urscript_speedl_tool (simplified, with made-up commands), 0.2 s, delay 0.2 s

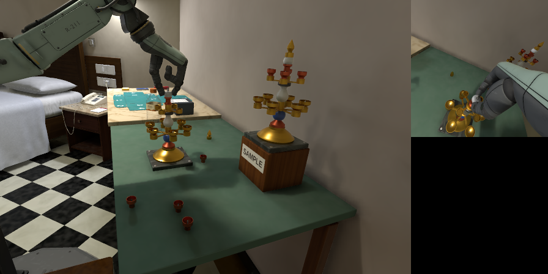R -103 132 701, -5 98 17, 97 1 25, 9, tips 19 35 148, 21 72 150, 8 54 76, -13 52 67. Base. Camera 366, 2 37 93, 100 -5 0

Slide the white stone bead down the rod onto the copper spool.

speedl(in_tool([0.000, 0.000, 0.000, 0.00, 0.00, 0.00]), a=5)
rq_move(232)
set_thumb([-0.010, -0.035, 0.005])
set_index([-0.005, 0.032, 0.006])
set_middle([0.000, 0.000, 0.000])
set_ring([0.000, 0.000, 0.000])
set_base([0.000, 0.000, 0.00])
